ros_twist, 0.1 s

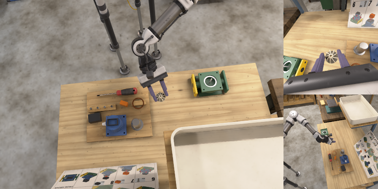R 805 -128 141, 73 0 -68, 0 -100 0, 41. Base. Camera 1072 -254 995, -34 6 -94, 43 90 -9

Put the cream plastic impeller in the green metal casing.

twist: {linear: {x: 0.008, y: 0.237, z: -0.006}, angular: {x: -0.01, y: -0.01, z: -0.11}}
gripper: {position: 0.001}
cmd_vel: {linear: {x: 0.000, y: 0.000}, angular: {z: 0.00}}
